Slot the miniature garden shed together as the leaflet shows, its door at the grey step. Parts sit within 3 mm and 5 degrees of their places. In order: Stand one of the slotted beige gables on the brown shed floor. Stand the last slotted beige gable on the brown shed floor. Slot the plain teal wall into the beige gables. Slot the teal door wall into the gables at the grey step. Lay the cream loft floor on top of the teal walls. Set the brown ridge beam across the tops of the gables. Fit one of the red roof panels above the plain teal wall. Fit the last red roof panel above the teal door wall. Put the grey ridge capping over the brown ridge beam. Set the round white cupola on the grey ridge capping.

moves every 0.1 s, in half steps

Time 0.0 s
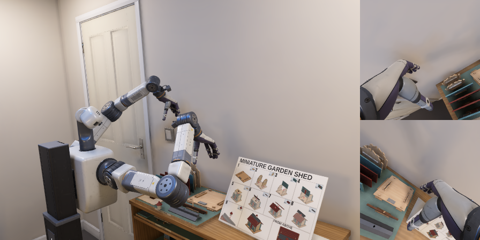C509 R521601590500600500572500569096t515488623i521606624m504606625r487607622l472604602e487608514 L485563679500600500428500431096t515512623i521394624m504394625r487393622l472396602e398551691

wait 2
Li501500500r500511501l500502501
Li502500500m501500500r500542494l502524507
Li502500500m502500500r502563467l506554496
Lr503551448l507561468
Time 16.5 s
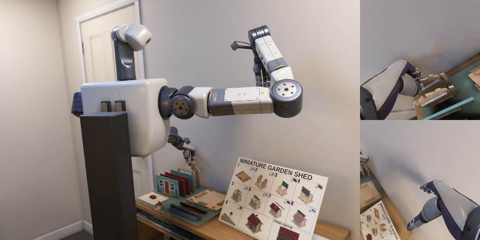C509 R585521575500600500538500592096t515488623i521606624m504606625r487607622l472604602e584528492 L508631676504600503427505431000t515461624i523446626m506446626r490459559l478459553e411558642

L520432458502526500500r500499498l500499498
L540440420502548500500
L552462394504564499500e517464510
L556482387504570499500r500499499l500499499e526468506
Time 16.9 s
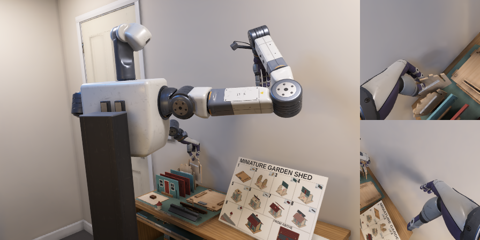C509 R585521575500600500538500592096t515488623i521606624m504606625r487607622l472604602e584528492 L515621661505600504409507459000t515461624i524446626m506446626r490459557l478459552e410551645

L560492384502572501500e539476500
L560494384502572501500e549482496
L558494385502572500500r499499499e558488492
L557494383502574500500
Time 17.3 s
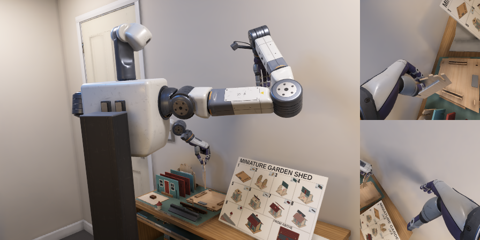C509 R585521575500600500538500592096t515488623i521606624m504606625r487607622l472604602e584527492 L526619637507600503400507507000t515461624i524446626m506446626r490458556l478458551e419547644

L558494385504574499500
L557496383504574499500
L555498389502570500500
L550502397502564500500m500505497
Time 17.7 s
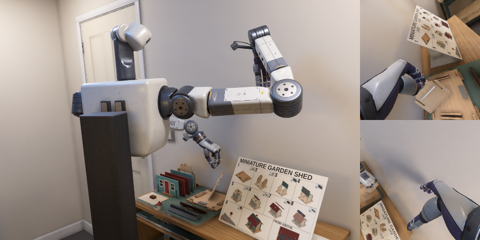C509 R585521575500600500538500592096t515488623i521606624m504606625r487607622l472604602e584528492 L537619615508600502416506553000t516456623i523448625m506450624r489457556l478458551e433552638

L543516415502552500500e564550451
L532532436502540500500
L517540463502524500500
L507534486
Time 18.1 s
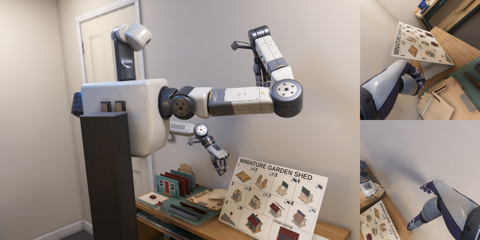C509 R585521575500600500538500592096t515488623i521606624m504606625r487607622l472604602e584527491 L542624603508600501431505572000t516456623i523448625m506450624r489457556l478458551e444560629

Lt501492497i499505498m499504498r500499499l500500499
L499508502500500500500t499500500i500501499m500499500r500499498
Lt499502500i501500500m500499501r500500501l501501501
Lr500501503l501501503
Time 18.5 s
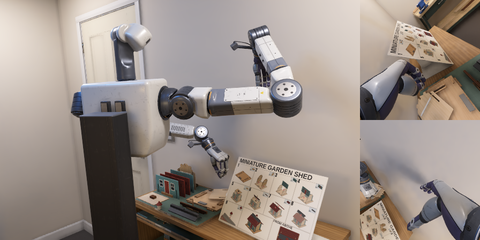C509 R585521575500600500538500592096t515488623i521606624m504606625r487607622l472604602e584527492 L542626603509600501431505572000t515458623i524448625m506449625r490457556l478458551e444562628

Li500501500r500501504l501501503
Lt500501501i500498501m500501499r500501502
L500500500t499510503i500487503m499506493r500501501
Lt499529505i499468504m499513475r500500502l501501501
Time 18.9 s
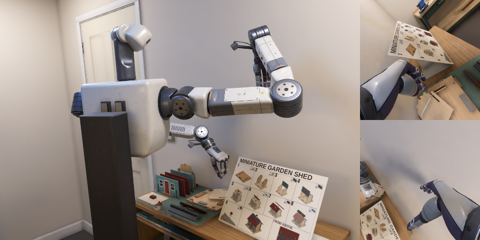C509 R585521575500600500538500592096t515488623i521606624m504606625r487607622l472604602e584527491 L542626603509600501431505572003t515464625i524440627m505453620r490458559l478459553e444562628

Lt498542502i493457500m499510460r500501505l500500502
Lt501537498i494466497m501501463l501501505
Lt501526496i495478495r500500503l500501504
Lt501515496i496489496r500500502l500501502
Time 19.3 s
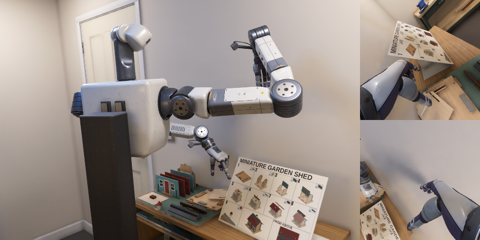C509 R585521575500600500538500592096t515488623i521606624m504606625r487607622l472604602e584527491 L542626603509600501431505572060t515504625i518400626m506459579r490459564l479460558e444562628

Lm500498496r500500502l500500502
hold
Lt500486501i499511500r500501501l501500501
Lt500483499i500511500
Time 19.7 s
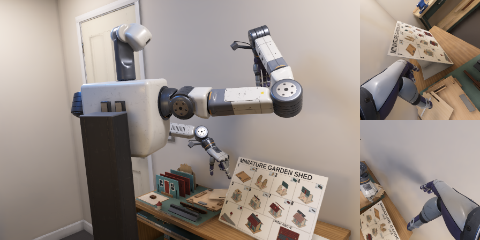C509 R585521575500600500538500592096t515488623i521606624m504606625r487607622l472604602e584527491 L542626603509600501431505572059t515504624i515405626m506457575r490460566l479460559e444562628

Lt500484496i500510499
Lt500489489i500510488
Lt500489484i500512482
Lt501489487i501510484
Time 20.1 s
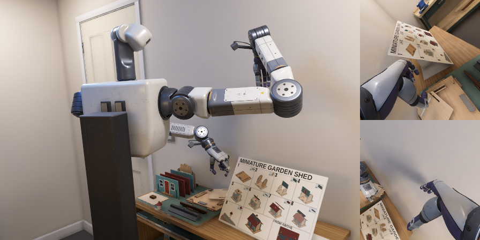C509 R585521575500600500538500592096t515488623i521606624m504606625r487607622l472604602e584527491 L542626603509600501431505572032t516486611i515421611m506457575r490460566l479461559e444562628

Lt501487493i501509493
Lt501490498i501510499
Lt501489499i501512500
Lt500501499i500500499m500500499
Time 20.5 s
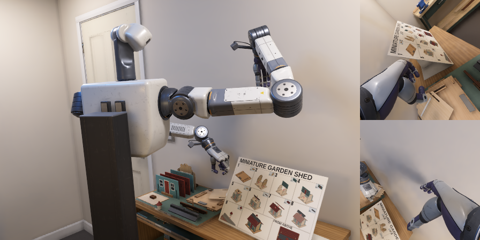C509 R585521575500600500538500592096t515488623i521606624m504606625r487607622l472604602e584527491 L542626603509600501431505572013t517473606i517433608m506457575r490460566l479461559e444562628

Lt500499499i500502499m500500498r500499499l500500499
Lt500498500i500504500m500499500r500500501l500500501
Lt500498500i500504500r500500501
Lt500497500i500504500
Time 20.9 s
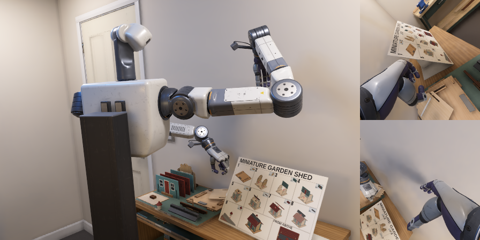C509 R585521575500600500538500592096t515488623i521606624m504606625r487607622l472604602e584527491 L542626603509600501431505572012t517472606i517435608m506456574r490460566l479461560e444562628

Lt500499499i500502499l500500499
Lt501495499i501505498m500500497r500500497l500500498
Lt500501500i500501500m501500500r500500499l500501500
Lt501497499i501504499m500500499r500500499l500500499
Lt500501501i500500501m500500502r500500501l500500501
Lt500497499i500503499m500500499r500500499l501500499
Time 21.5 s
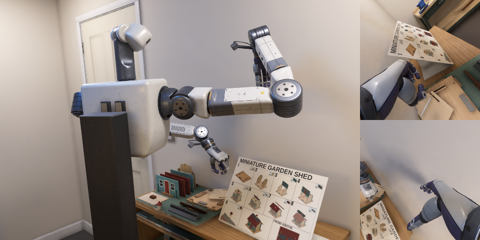C509 R585521575500600500538500592096t515488623i521606624m504606625r487607622l472604602e584527491 L542626603509600501431505572006t517468605i518439607m506456573r490460565l479461559e444562628

Lt500501501i499498501m500500501r500500501l501500501
Lm500500501
Ll500500501
L500496500
L497472497
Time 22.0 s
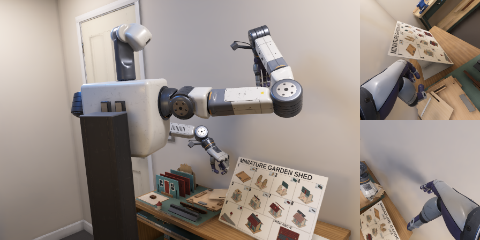C509 R585521575500600500538500592096t515488623i521606624m504606625r487607622l472604602e584527491 L542626603509600501431505572008t518470606i518437608m506456574r490460566l479461560e444562628

L494444493
L489420490
L487410489e486448528
L487412489e488446526
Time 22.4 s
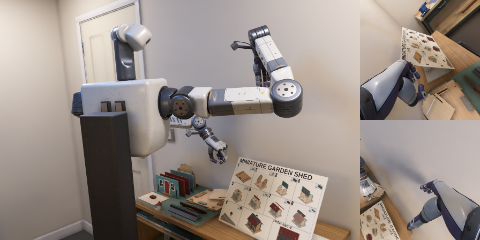C509 R585521575500600500538500592096t515488623i521606624m504606625r487607622l472604602e584528492 L540610601509600501431505572008t518470606i518437608m506456574r490460566l479461560e442554633

L489420490e491452521
L492442494e493466514
L497460495
L497480497
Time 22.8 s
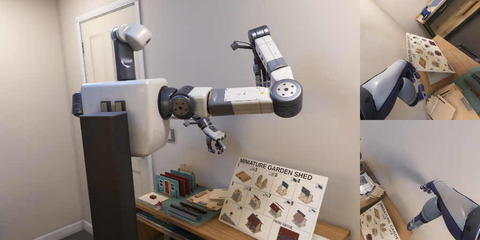C509 R585521575500600500538500592096t515488623i521606624m504606625r487607622l472604602e584527492 L539599600509600501431505572008t518470606i518437608m506456574r490460566l479461560e440547636

hold
hold
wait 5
R500502500 L502500500
R500508500e500508500 Le500502500
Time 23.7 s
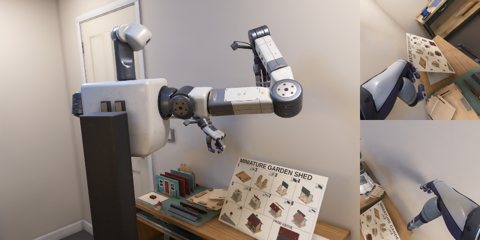C509 R585521575500600500538500592096t515488623i521606624m504606625r487607622l472604602e584528492 L538599600509600501431505572008t518470606i518437608m506456574r490460566l479461560e440546636

R500516500e500516500 Le500506502
R500524500e500524498 L500498500e499512504
R500530500e500530498 Le499514504
R500536500e500534500 Le499516504
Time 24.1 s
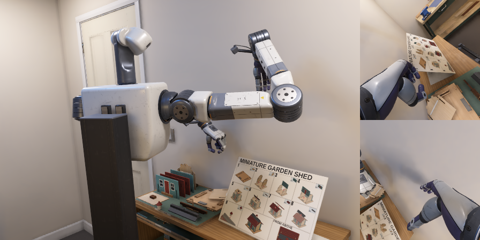C509 R585525575500600500538500592096t515488623i521606624m504606625r487607622l472604602e584532492 L539599600509600501431505572008t518470606i518437608m506456574r490460566l479461560e441548637

R500540500e500540500 Le501516504
R500542500e500544500 Le501518504
R500542500e500542500 Le501518504
R500542500e500540500 L500500500e501520504
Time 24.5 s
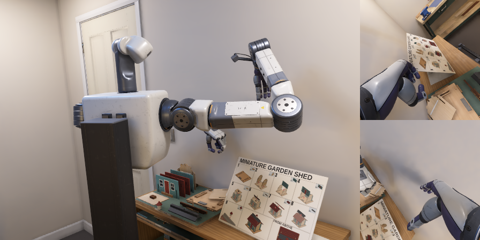C509 R585534575500600500538500592096t515488623i521606624m504606625r487607622l472604602e584541492 L539599600509600501431505572008t518470606i518437608m506456574r490460566l479461560e441552637

R500536500e500534498 Le500518502
R500528500e500528498 Le500514502
R500522500e500522500 L500500500e500510502
R500516500e500518500 Le500508500
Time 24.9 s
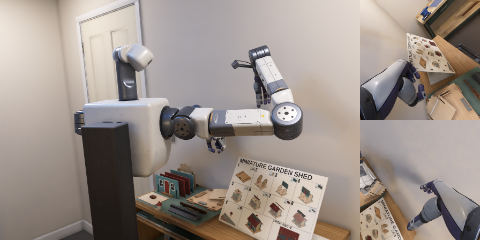C509 R585540575500600500538500592096t515488623i521606624m504606625r487607622l472604602e584547492 L538599600509600501431505572008t518470606i518437608m506456574r490460566l479461560e441555638

hold
hold
hold
hold
L500500502
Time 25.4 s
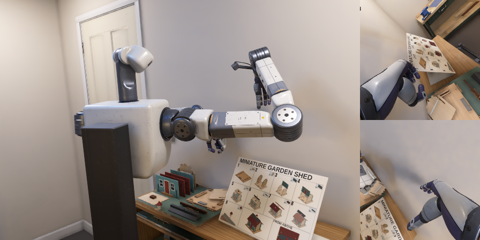C509 R585541575500600500538500592096t515488623i521606624m504606625r487607622l472604602e584547492 L538599600509600501431505572008t518470606i518437608m506456574r490460566l479461560e441555638

L503498512498494500500
L508502525496486501500
L516534539494476501500
L522570546494472501500
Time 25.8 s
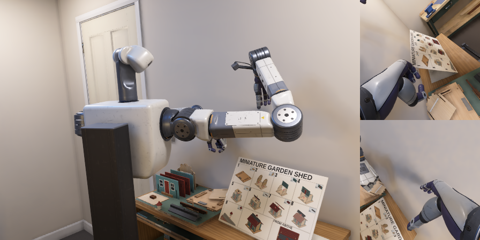C509 R585541575500600500538500592096t515488623i521606624m504606625r487607622l472604602e584547492 L540601604508600500425506566008t518470606i518437608m506456574r490460566l479461560e440556638

L524594548494470501500e504542493
L524596548494472501500
L524596548494472501500
L524594546496472501500
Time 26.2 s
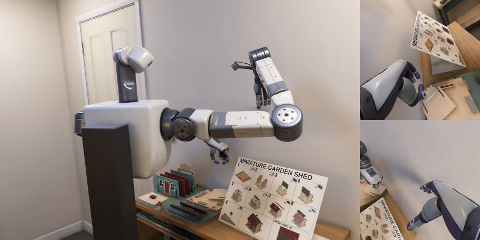C509 R585541575500600500538500592096t515488623i521606624m504606625r487607622l472604602e584547491 L545619613507600496414507550008t518470606i518437608m506456574r490460566l479461560e441566636

L523596544496472501500
L521594542496474501500
L518590533496480501500e519544470
L516578521498486499500e518536473
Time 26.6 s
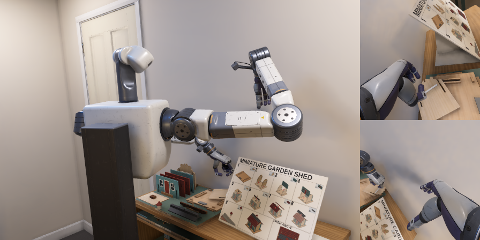C509 R585541575500600500538500592096t515488623i521606624m504606625r487607622l472604602e584547491 L549638621506600494406508534008t518470606i518437608m506456574r490460566l479461560e445576630

L509560512500492498500
L505542505
L502520501500498500500
hold
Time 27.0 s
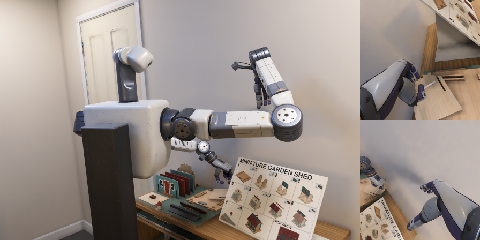C509 R585541575500600500538500592096t515488623i521606624m504606625r487607622l472604602e584547491 L551647623507600494405509531008t518470606i518437608m506456574r490460566l479461560e447581627

hold
hold
L500520498
L501540498502498500500
L503546497
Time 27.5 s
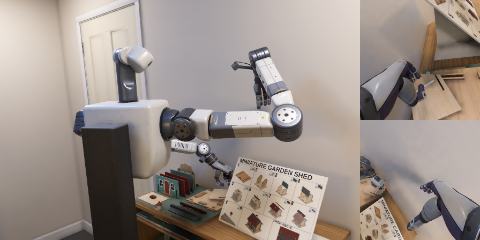C509 R585541575500600500538500592096t515488623i521606624m504606625r487607622l472604602e584547491 L551651622507600494405508530008t518470606i518437608m506456574r490460566l479461560e448583625

L504536499
L502528500
L500522500
L502518500
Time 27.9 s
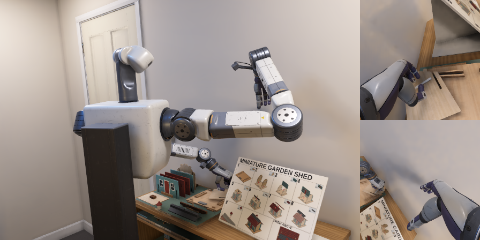C509 R585541575500600500538500592096t515488623i521606624m504606625r487607622l472604602e584547491 L551657622507600495405508529008t518470606i518437608m506456574r490460566l479461560e449586622

L502518501
L502518501
L500516502
hold
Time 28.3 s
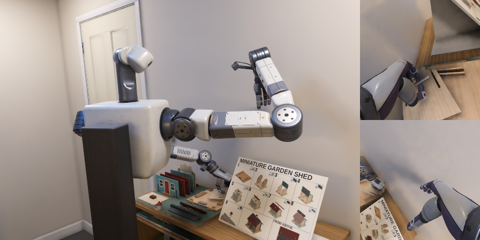C509 R585541575500600500538500592096t515488623i521606624m504606625r487607622l472604602e584547491 L552660623507600495405508529008t518470606i518437608m506456574r490460566l479461560e451588619

hold
hold
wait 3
L502502500
hold
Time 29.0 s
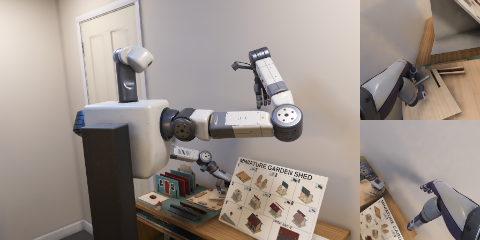C509 R585541575500600500538500592096t515488623i521606624m504606625r487607622l472604602e584547491 L552661623507600495405508529008t518470606i518437608m506456574r490460566l479461560e451588619

L500504498
hold
L500502500
hold
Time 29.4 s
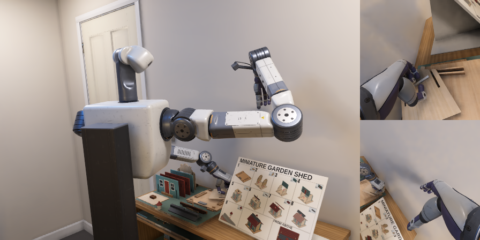C509 R585541575500600500538500592096t515488623i521606624m504606625r487607622l472604602e584547491 L552661623507600495405508529008t518470606i518437608m506456574r490460566l479461560e451588619

hold
Li500499500
Lt500495500i501505500
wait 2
L500502500i500505500
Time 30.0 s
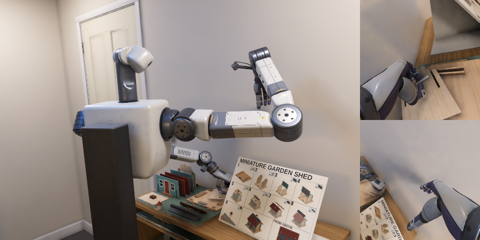C509 R585541575500600500538500592096t515488623i521606624m504606625r487607622l472604602e584547491 L552661623507600495405508529002t518465606i519441608m506456574r490460566l479461560e451588618

Lt500499500
Lt500499500i500504500
Lt500498500i501504500
R500500500 Lt500497500i501504500
Lt500499500i500499500
Lt500499499i500501499m500500499l500500499
Lt500498498i500503498m500500497r500500497l500500497
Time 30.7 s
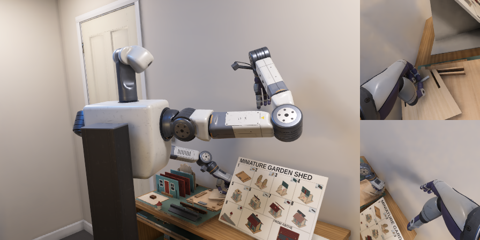C509 R585541575500600500538500592096t515488623i521606624m504606625r487607622l472604602e584547492 L552661623507600495405509529000t518463606i519445607m506456574r490460566l479461560e451588618

Ll501500497
Lt500497499i500504499m500500497r500500497
Lm500500497r500500497l501499498
Lm500500497l500500498
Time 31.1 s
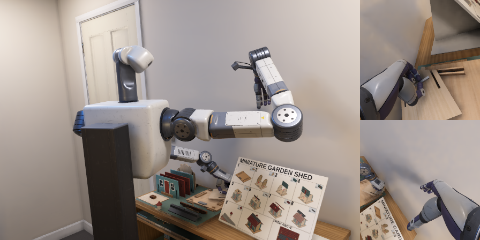C509 R585541575500600500538500592096t515488623i521606624m504606625r487607622l472604602e584547491 L552661622507600495405509529000t517463606i519446608m506456570r490460562l479461556e451588618

Lm500500497r500500497l500500498
Lm500500497l500500498
hold
Lm500500497r500499498l500499498
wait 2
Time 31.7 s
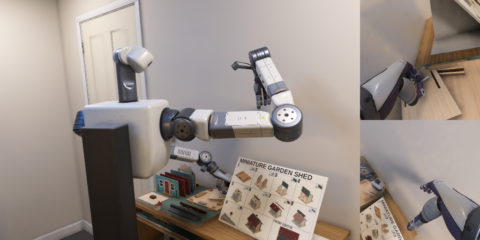C509 R585541575500600500538500592096t515488623i521606624m504606625r487607622l472604602e584547491 L552661622507600495405509529000t517463606i519446608m507456565r490460559l479460553e451588618

L498496500t501495497i501506497m500499500r499498499l500499500
L498490499t502492495i502508495m500499500
L498482499m500499499l500499499
L497478497t501490495i502509495r500499499
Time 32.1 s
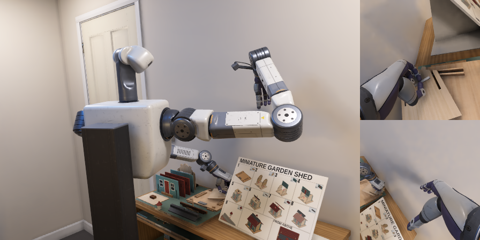C509 R585541575500600500538500592096t515488623i521606624m504606625r487607622l472604602e584547491 L552660622507600495405508529000t518463606i520447608m507455564r490458557l478459552e450588620

L495466495
L494454491m500500499r500499499
L491446490i495508494
L489446490
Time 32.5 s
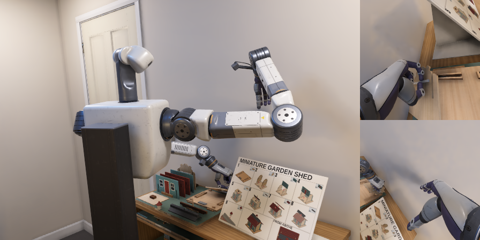C509 R585541575500600500538500592096t515488623i521606624m504606625r487607622l472604602e584547491 L550651621507600495405508529000t517463606i526448608m507455563r490457557l478458551e446584625

L489454490
L492464492e491474521
L497480495t503490495i495509494r500500499
hold
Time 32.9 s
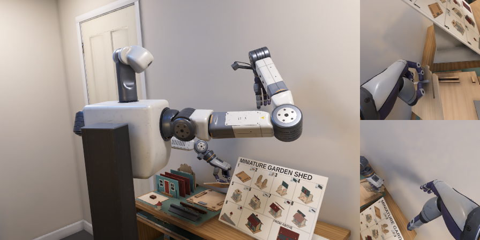C509 R585541575500600500538500592096t515488623i521606624m504606625r487607622l472604602e584547491 L549644619507600495405508529000t517463607i525448608m507455563r490457556l478458551e444579630

L500500500
Lt505489493i499508494
hold
L494486501498496500500i500506497
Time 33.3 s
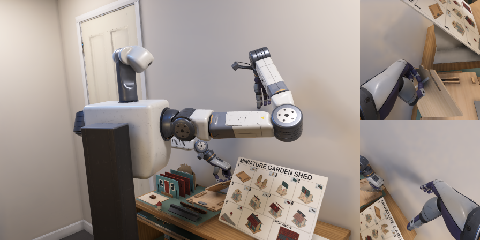C509 R585541575500600500538500592096t515488623i521606624m504606625r487607622l472604602e584547491 L549644619507600495405508529000t519461606i520450605m507455563r490457556l478458551e444579630

L488460503494492500500t499491495i501506497e478490518
L475436508487480497500t499492496e454486532
L471440509485476498500t499492496e448488532
L479464507489484499500t500492496
